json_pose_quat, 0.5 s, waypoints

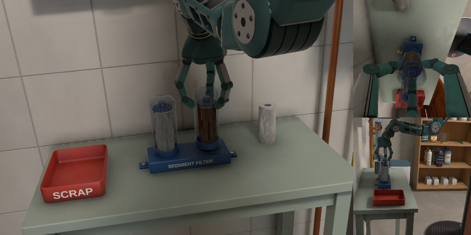R 570 223 152, 0 0 -100, -99 13 0, 51, tips 0 -34 151, 29 17 151, -30 17 151. Camera -214 147 454, 90 17 -40, 15 -99 -7
{"arm": {"position": [0.570, 0.223, 0.152], "rotation": [0.002, 0.659, -0.752, -0.001], "gripper": 0.051, "thumb": [0.000, -0.034, 0.151], "index": [0.029, 0.017, 0.151], "middle": [-0.030, 0.017, 0.151]}}

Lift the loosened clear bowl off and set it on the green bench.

{"arm": {"position": [0.570, 0.223, 0.156], "rotation": [-0.001, 0.784, -0.620, -0.001], "gripper": 0.038, "thumb": [0.000, -0.009, 0.141], "index": [-0.001, 0.000, 0.136], "middle": [0.000, 0.000, 0.136]}}
